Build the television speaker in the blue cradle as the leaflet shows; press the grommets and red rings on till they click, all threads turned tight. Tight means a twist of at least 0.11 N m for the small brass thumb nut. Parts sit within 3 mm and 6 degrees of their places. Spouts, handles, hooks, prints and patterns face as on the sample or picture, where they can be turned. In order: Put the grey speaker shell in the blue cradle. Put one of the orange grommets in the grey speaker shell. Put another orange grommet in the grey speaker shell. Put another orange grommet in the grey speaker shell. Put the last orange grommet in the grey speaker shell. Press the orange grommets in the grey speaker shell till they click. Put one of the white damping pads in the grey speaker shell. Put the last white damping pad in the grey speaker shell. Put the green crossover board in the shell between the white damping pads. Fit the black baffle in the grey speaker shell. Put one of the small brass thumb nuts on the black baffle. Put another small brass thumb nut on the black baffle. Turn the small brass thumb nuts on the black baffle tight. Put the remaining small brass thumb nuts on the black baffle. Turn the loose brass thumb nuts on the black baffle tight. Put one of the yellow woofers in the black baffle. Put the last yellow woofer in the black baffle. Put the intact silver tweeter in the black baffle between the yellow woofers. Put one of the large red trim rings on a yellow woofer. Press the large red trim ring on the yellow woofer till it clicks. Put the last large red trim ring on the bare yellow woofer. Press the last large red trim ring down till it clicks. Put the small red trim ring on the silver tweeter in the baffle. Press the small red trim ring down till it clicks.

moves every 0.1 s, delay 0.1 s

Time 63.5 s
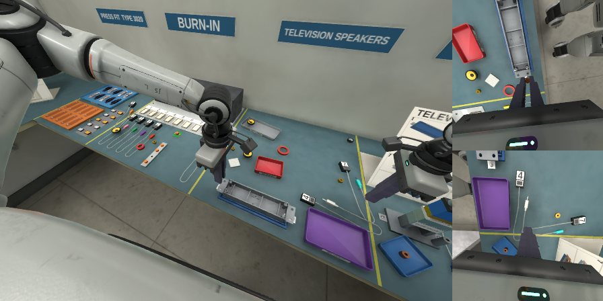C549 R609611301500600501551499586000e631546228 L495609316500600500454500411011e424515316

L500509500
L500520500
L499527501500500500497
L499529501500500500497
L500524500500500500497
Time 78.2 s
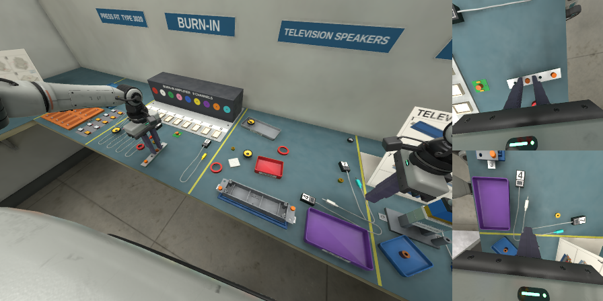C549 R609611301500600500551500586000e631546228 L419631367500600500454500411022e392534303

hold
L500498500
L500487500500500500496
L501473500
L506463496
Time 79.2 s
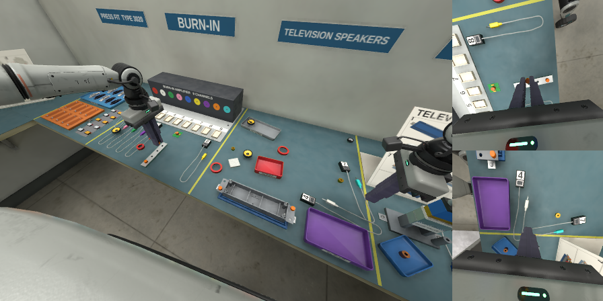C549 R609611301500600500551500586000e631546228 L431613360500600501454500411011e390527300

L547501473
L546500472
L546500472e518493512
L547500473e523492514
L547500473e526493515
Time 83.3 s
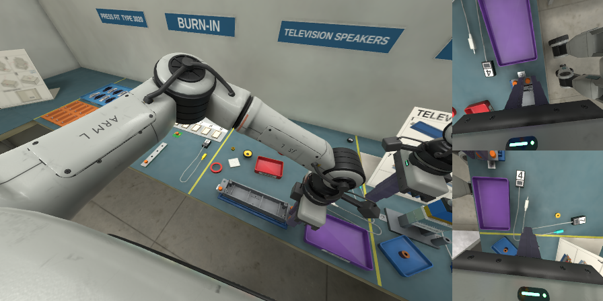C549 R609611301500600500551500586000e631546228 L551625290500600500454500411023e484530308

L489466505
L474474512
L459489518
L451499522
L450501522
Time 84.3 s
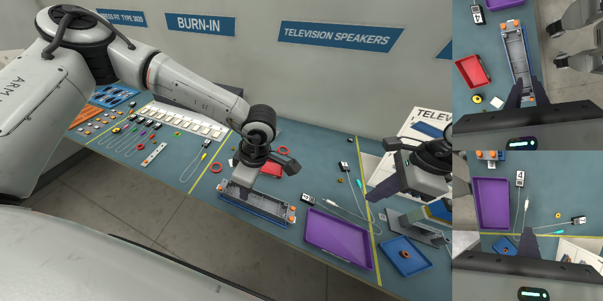C549 R609611301500600500551500586000e631546228 L513613307501600500454500411027e443518318

L451501522
L451502522e452499490
L451501522
L451501522
L451501522
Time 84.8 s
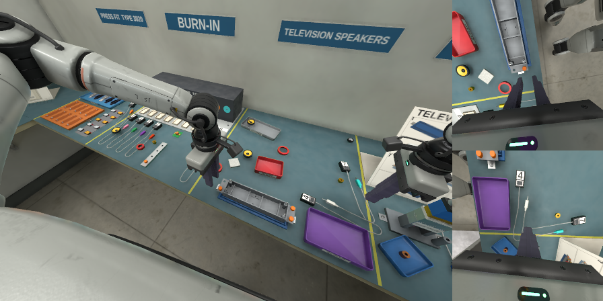C549 R609611301500600501551500586000e631546228 L485614319500600500454500411027e415519314

L450502522
L451502522e462506478
L451501522
L451501522e467514476
L451502522e470517476
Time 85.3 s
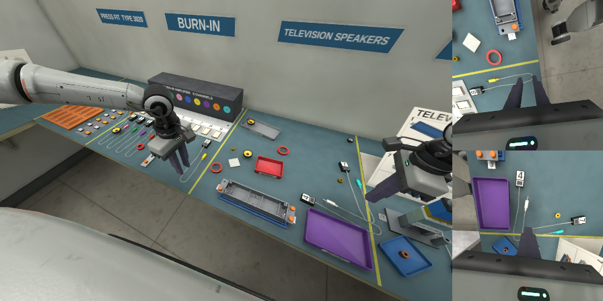C549 R609611301500600501551500586000e631546228 L458615331500600500454500411027e393524302

L451501522e475512477
L451501522e481507480
L451501522
L451501522
L453501521
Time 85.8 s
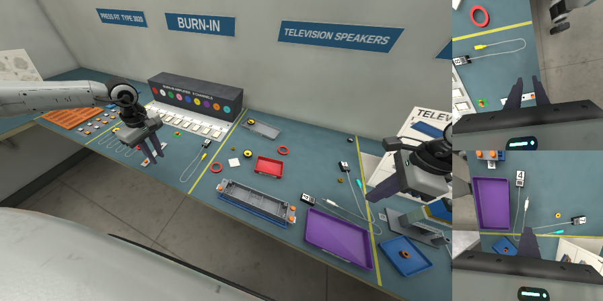C549 R609611301500600500551500586000e631546228 L431615342500600500454500411027e380530290

L462501517
L472501512
L485500507
hold
hold
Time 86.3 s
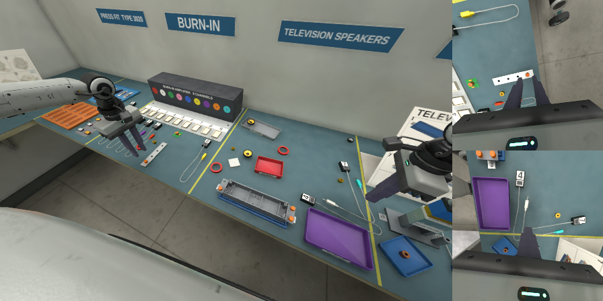C549 R609611301500600501551500586000e631546228 L413616350500600499454500411027e377533286

hold
hold
L501511500
L501522500
L500530500
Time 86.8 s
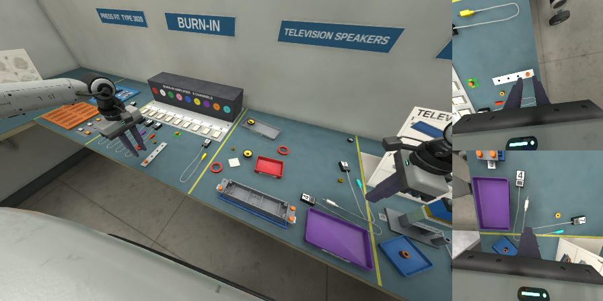C549 R609611301500600501551499586000e631546229 L413617350500600500454500411027e377533287

L500531500
L500523500
L500512500
L500505500
hold
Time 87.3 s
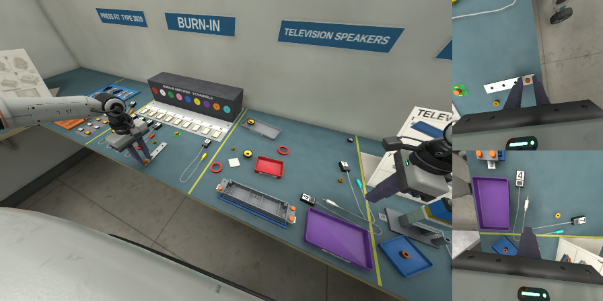C549 R609611301500600500551500586000e631546228 L413630350500600500454500411027e379535289

hold
L500499500500500500482
hold
hold
hold
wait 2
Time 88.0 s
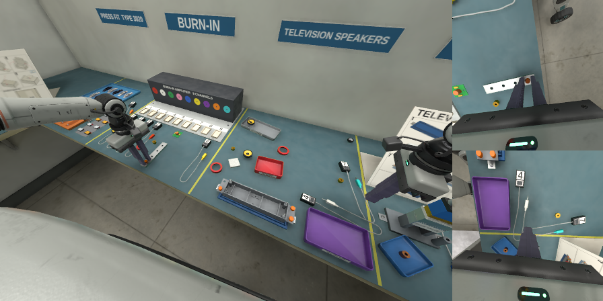C549 R609611301500600500551500586000e631546228 L413631350500600500454500411013e379535289

L500498500
L500488500500500500496
L501475500
L506464498
L514460495
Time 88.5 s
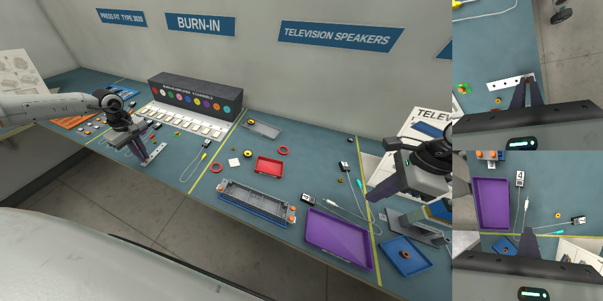C549 R609611301500600500551500586000e631546228 L413625350500600500454500411011e378534288

L529473491
L543490487
L549499485
L550500484
L550500484e517491519
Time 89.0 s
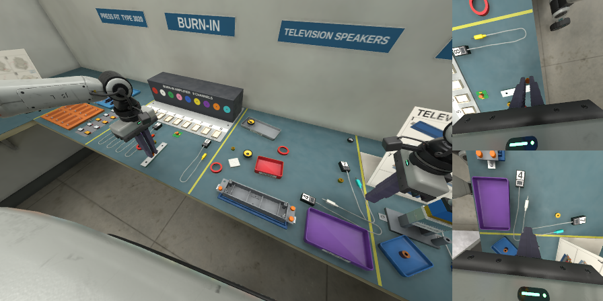C549 R609611301500600500551500586000e631546228 L430613345499600500454500411011e381531291

L551500484e522490522
L551500485e525493523
L550501484e528494523
L550500485e530493522
L550500485e534494522
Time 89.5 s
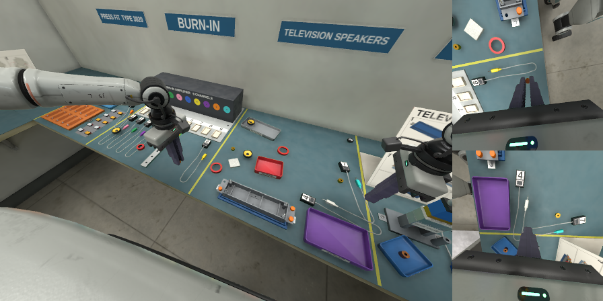C549 R609612301500600500551500586000e631546228 L458614337499600500454499411011e394528304

L550500484e537496521
L550500485e539496519
L549500485e541497517
L547499485500500499500e541499514
L539500488e534500510
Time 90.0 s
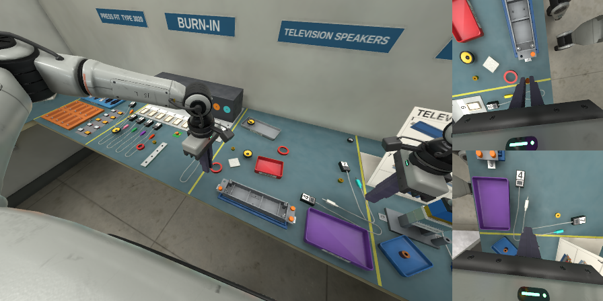C549 R609611301500600500551499586000e631546228 L486614328499600500454499411011e415525315

L528500491e525500506
L514500496e512499502
L504500499
hold
hold
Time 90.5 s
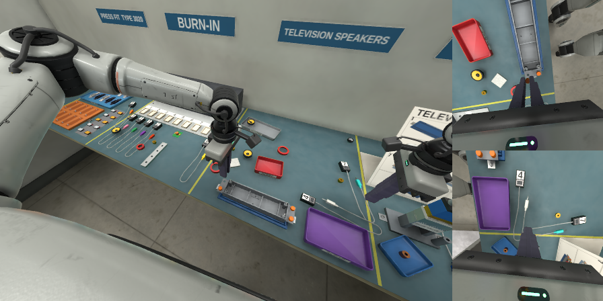C549 R609611301500600500551500586000e631546228 L499613324500600500454500411011e427524318

R489501499 L500512500
R476502499 L500523499
R464503499 L500524499
R456504498 L500519500
R452505497 L500514500
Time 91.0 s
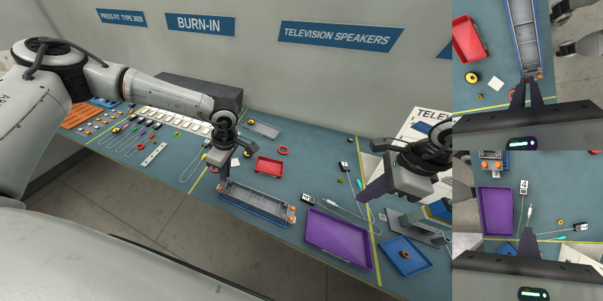C549 R600612300500600501551499586000e630547231 L499621324500600500454500411011e428528319

R451505497 L500510500500500500511
R451504498 L500505500
R451504498
R452504497
R454504497e483504527
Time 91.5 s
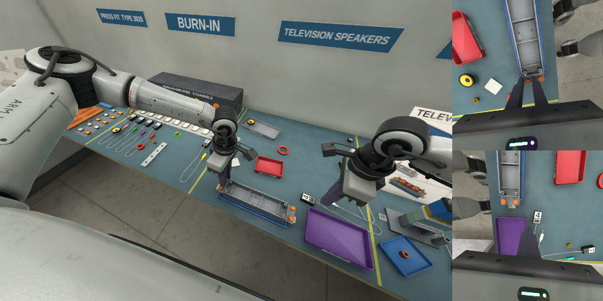C549 R573614299501600501551499586000e624550244 L499625324500600500454500411023e429531320

R463503498
R474502499 L500499500
R487501500 L500495500
R496500500 L499488499500500500478
L497476495
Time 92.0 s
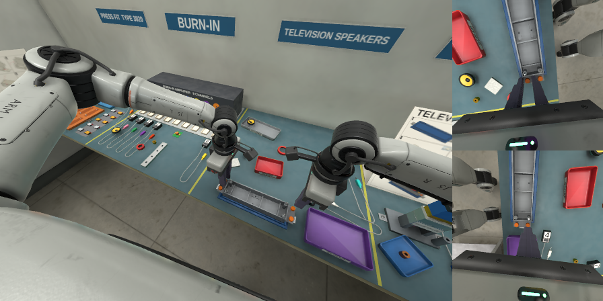C549 R556616298501600500551499586000e617552254 L499625324500600500454500411023e429530319

L493469490
L489481483
L488498480
L492504488e494496498
L497502496e499496499
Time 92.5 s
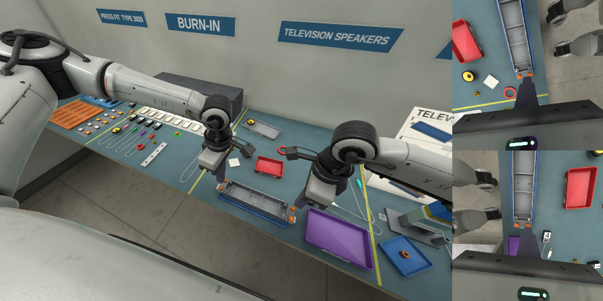C549 R555616298500600500551500586000e617552254 L494615317500600500454500411000e423525318

hold
hold
R500511501 L500511500
R500521501499500500500 L501521500
R500521500 L501521501
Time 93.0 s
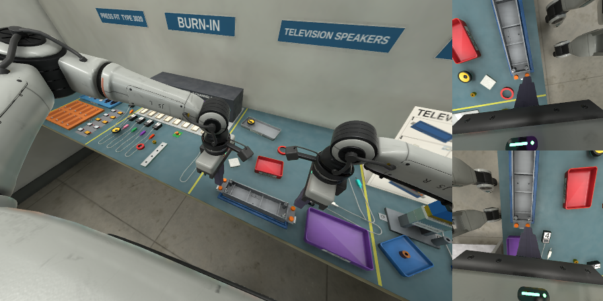C549 R556617298500600501551499586000e617553254 L494617316500600500454500411000e423525318

R500516500 L500516501
R500513500 L500513500
R500510500 L500511500
R501514500 L500514500
R501517500 L500517500
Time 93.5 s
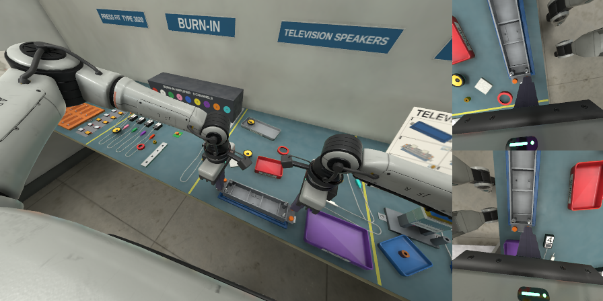C548 R556624299500600500551499586000e616557254 L494624317500600500454500411000e425529319

R500517500 L500517500
R500517500
hold
hold
R500511500 L500511500
R500505500 L500504500
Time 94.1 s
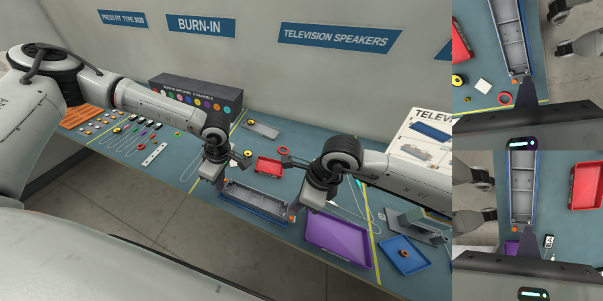C548 R556624299500600501551499586000e616557255 L494624318500600501454501411000e425530320

R500499500 L500499500
R500494499 L501494502
R496494492 L504493509
R493497484 L508497516
R492500482 L509500518
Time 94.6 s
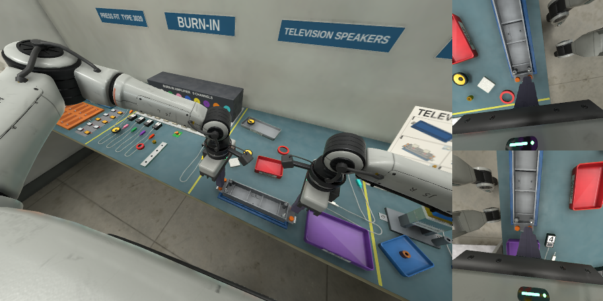C549 R554622295500600500551500586000e616556254 L495622319500600500454500411000e424528319

R492501484 L508501516
R495504490 L504504510
R498508496 L501508504
R500510499 L500510500
R500510500 L500510499
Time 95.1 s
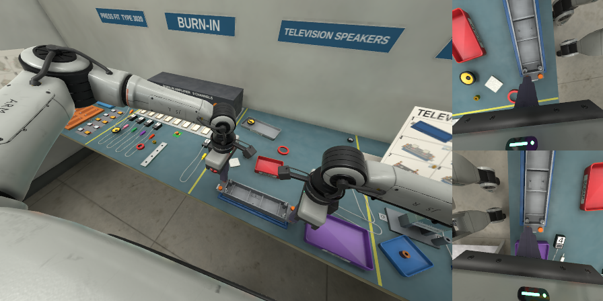C549 R552624290500600500551500586000e617557252 L498624325500600500454500411000e428530319

R500514500 L500514499
R500517500 L500517499
R500517500 L500518499
R500517500 L500517499499500500500
hold
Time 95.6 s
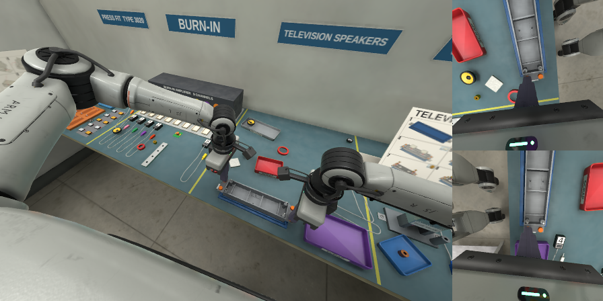C548 R552625291500600501551499586000e617558253 L498625326500600501454501411000e428531321

hold
R500504500 L501504499e502497500
R501489500498500501540 L501490500498501500540
R506468498499500500540 L503474504499505500540
R513452495501500500540 L504464509501509500540
